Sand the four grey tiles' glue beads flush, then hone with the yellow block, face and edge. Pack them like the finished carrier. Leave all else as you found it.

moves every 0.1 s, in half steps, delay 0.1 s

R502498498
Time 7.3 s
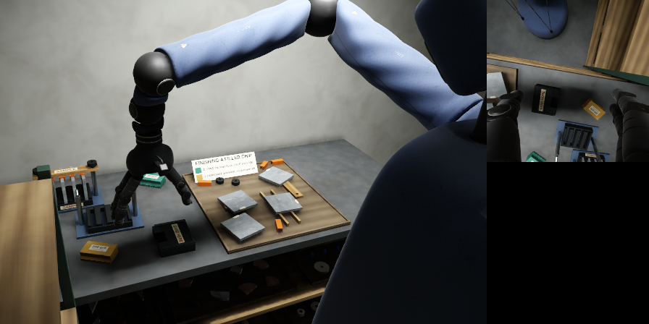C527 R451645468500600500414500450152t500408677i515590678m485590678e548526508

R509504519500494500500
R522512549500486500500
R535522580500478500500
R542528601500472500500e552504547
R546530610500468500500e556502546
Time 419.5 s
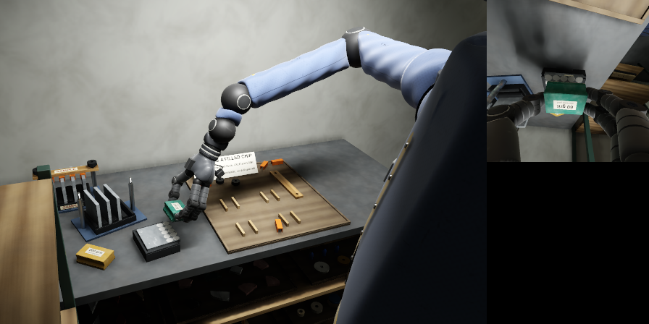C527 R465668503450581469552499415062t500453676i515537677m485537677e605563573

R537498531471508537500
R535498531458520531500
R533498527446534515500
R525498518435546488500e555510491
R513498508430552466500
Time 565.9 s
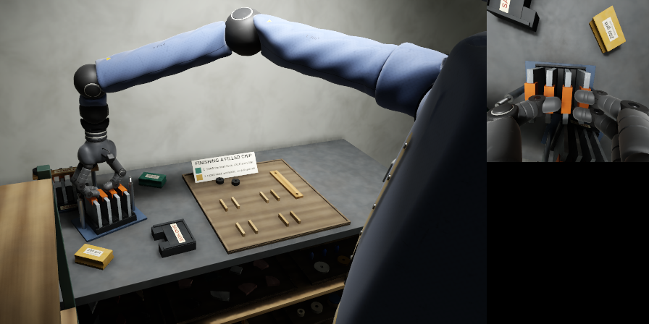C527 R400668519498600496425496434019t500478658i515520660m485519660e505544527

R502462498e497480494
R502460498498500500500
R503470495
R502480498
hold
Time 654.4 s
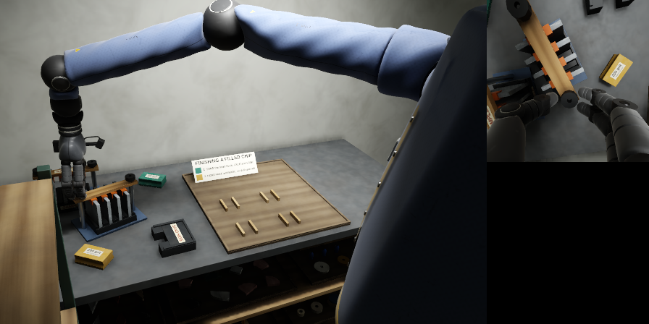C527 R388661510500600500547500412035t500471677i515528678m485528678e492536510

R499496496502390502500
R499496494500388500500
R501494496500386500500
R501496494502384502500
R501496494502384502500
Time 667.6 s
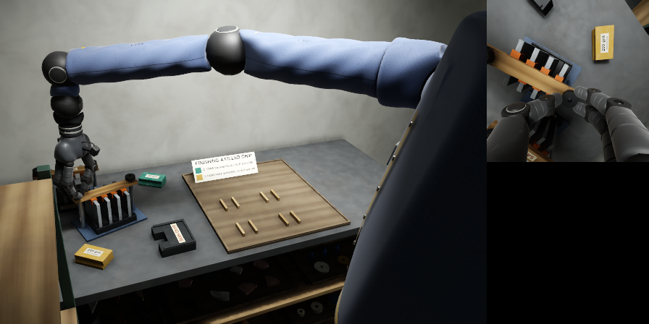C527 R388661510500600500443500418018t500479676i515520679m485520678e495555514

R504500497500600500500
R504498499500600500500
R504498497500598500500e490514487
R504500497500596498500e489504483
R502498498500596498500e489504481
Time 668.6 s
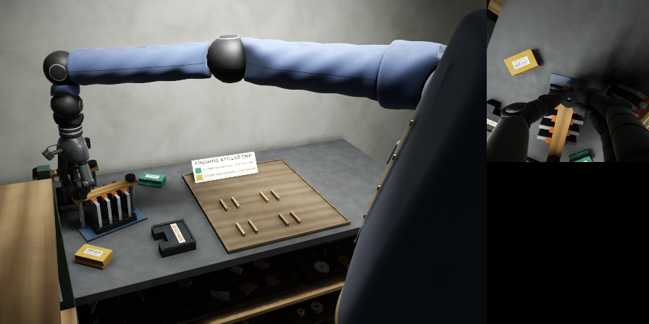C527 R388661509499600499433500574018t500479676i515520678m485519677e496560514

hold
hold
Rt500513495i500487496m500492497e487494484
Rt500506498i500494498m500496499e488492486
R504496501t500499500i500501500m500501500
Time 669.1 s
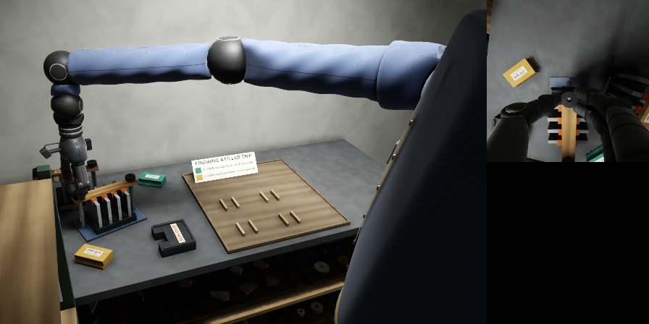C527 R388661509499600499438500579019t500478676i515520678m485519678e496559514

R504496501502500500500t500498500i500502500m500502500
Rt500498500i500503500m500503500
Rt500497500i500504500m500505500
Rt500495499i500506499m500506500
Rt500495499i500506499m500505500
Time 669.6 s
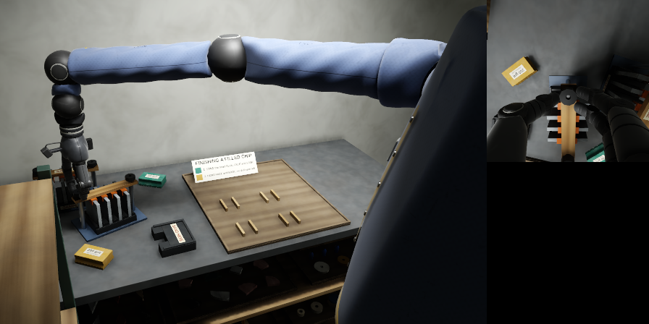C527 R389661510500600500439500579031t500472676i515526678m485525678e496559515

Rt500497500i500504500
Ri500501500m500502500
hold
R501496496i500499500e488492488
R501494496500498500500e488486488
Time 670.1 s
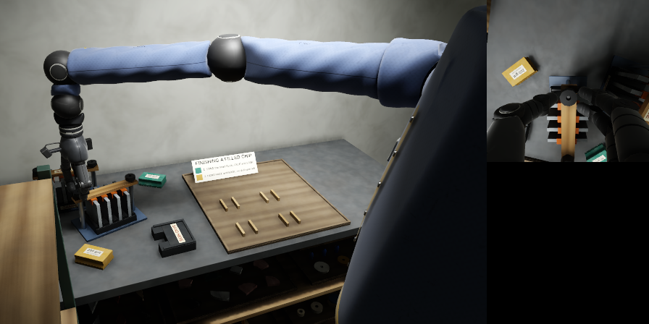C527 R388661509500600500438500579035t500470677i515528678m485528678e496557514

R501492496500474500500
R502492498500442500500
R502494500500422500500
R502496500500410500500
R502498498502402502500
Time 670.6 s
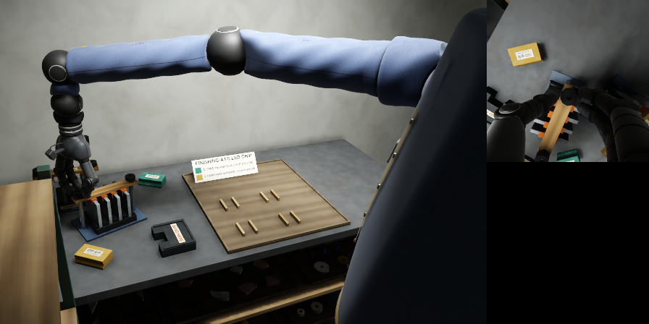C527 R389660509500600499406500535035t500470677i515528678m485528678e495553514

R502496498502400502500
R502496498500400500500
R500496498500398500500
R502496498502398500500
R500496500502400502500
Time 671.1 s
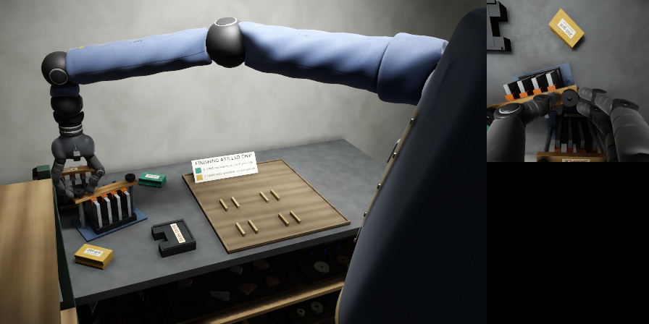C527 R388660510500600500423500436035t500470677i515528678m485528678e495547514

R500498498500398500500e487474482
R500496498500396500500
R499494496502394500500
R499492496502394502500
R501498494500394500500
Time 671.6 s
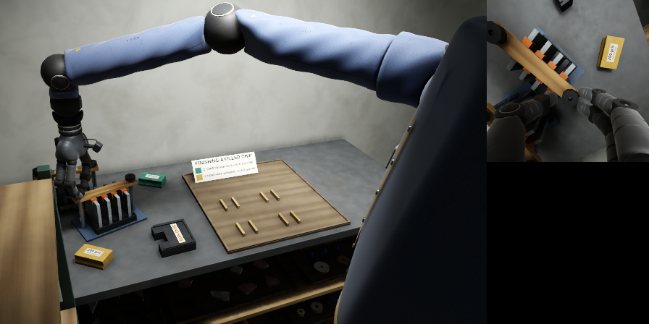C527 R388660510500600500502500400035t500470677i515528678m485528678e493539511

R502496498500392500500e484474474
R499498496502390502500
R499496494502388502500
R503500493500388500500
R499492496500386502500
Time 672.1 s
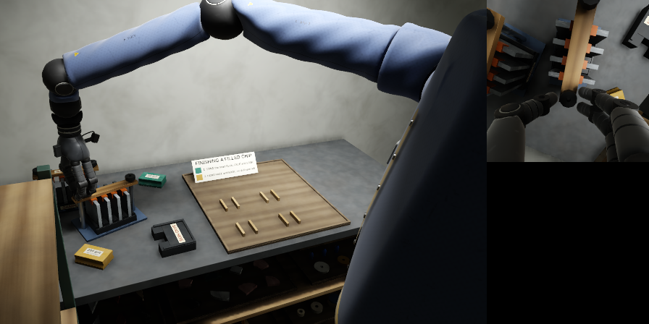C527 R388660509500600500587500451035t500470677i515528678m485528678e491529506

R501496496502384502500e485466466
R501496496502384502500
R503496493500388500500
R503496493500396500500e488492478
R502496498500402502500e493506491
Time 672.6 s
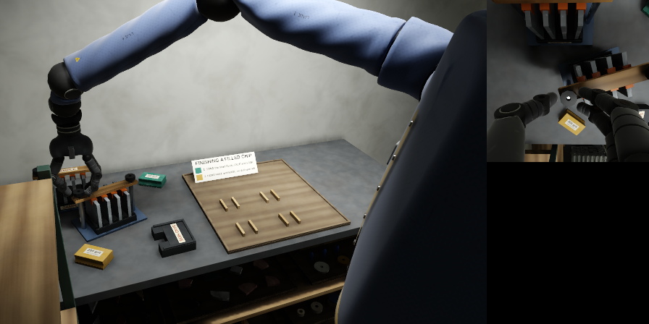C527 R388660509500600500585500552035t500470677i515528678m485528678e489518499

R502500498500404502500e496514499
R504502497500404502500e493516497
R503500495502404500500e495516497
R503498495502406500500e493518495
R504500497500416500500e495516497
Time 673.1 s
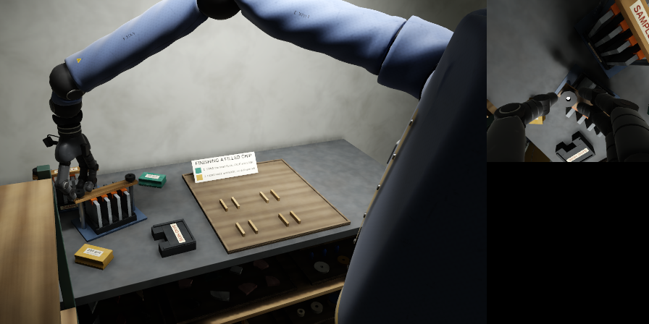C527 R388661509500600500511500599035t500470677i515528678m485528678e489518500

R502498498500450500500
R502496498500484500500
hold
R502498498500500500500
hold
Rt500505500i500496500m500496500
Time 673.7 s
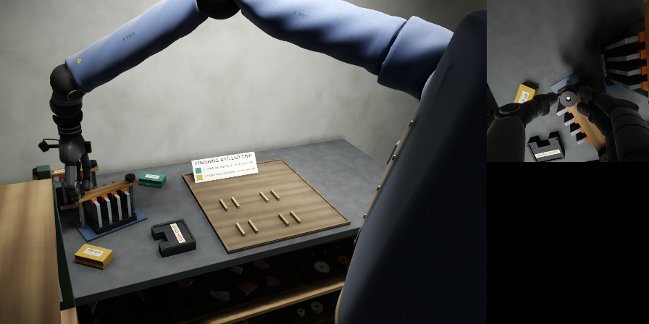C527 R388661509500600500489500599035t500470677i515528678m485528678e489518499

R501496496500504500500e496522503
R501496496500506500500t500505500i500496500e497526505
R502498498502506500500t500505500i500496500m500496500e498522502
R502498498502506500500t500505500i500496500m500496500e495518497
R502496498500506500500t500499500i500496500
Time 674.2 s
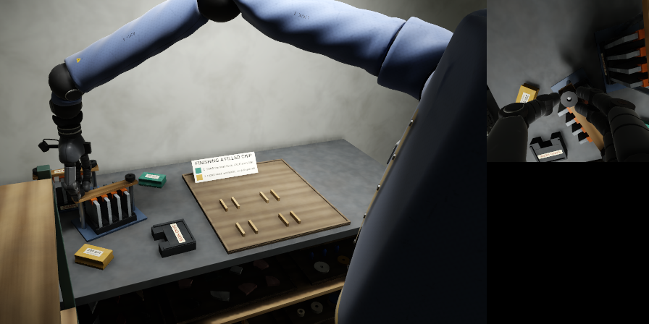C527 R388661509500600500494500600023t500476677i515522678m485522678e489520501

R502496500500516500500i500501500m500496500
R500498500500556500500t500505498i500498499m500498499
R500498498500596500500t500513496i500494498m500494498
R500498498500612500500t500517494i500489496m500491496
R500498500500614500500m500491497
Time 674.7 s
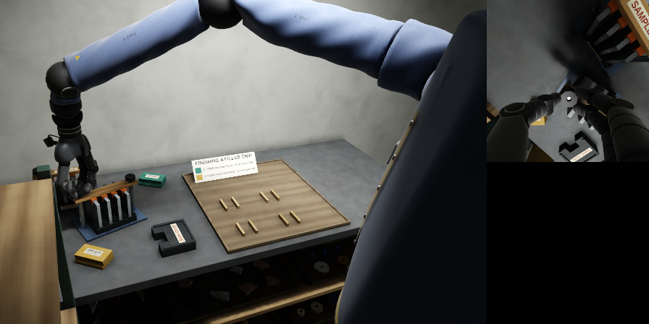C527 R388661509500600500552500585020t500478676i515521677m485520677e491526505

R500498500500616500500t500515495i500489497m500491497
R500498500500616500500
R502498502500614498500i500489497
R502498502498610498500
R502498502500608500500t500515494
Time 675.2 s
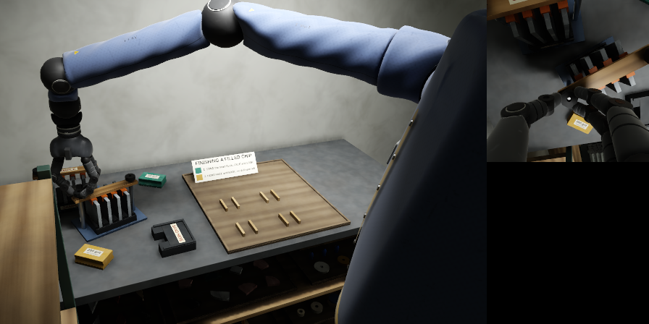C527 R387661509500600499599500485019t500479676i515520678m485519677e492538510

R504498501500606500500
R504498501500606500500
R506498501500604498500
R506498499500604498500e492534489
R506498499500604500500
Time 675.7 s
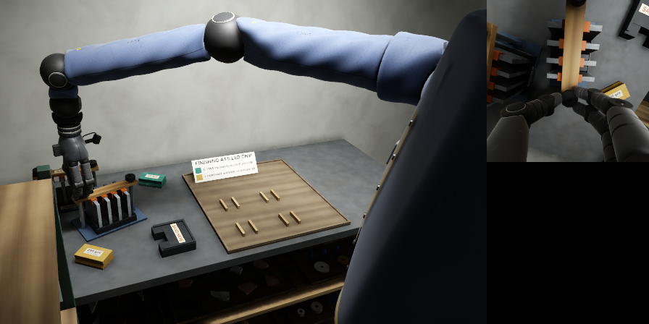C527 R387661510500600500550500414018t500479676i515520678m485520677e494547513

R506498499500604500500
R506498499500602498500
R506500499500600498500
R506500497500600500500
R506498497500600500500e495526491
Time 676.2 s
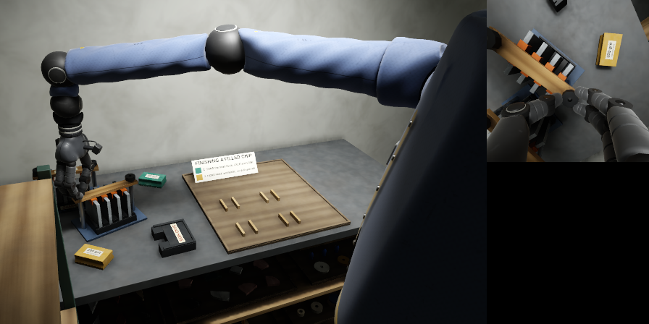C527 R388661510500600500458500409018t500480676i515521678m485521677e495554514

R504500497500600500500
R504500497500600500500
R504498497500598500500
R502500498500598498500t500512495i500487495m500489496e489510481
R502500498500598498500
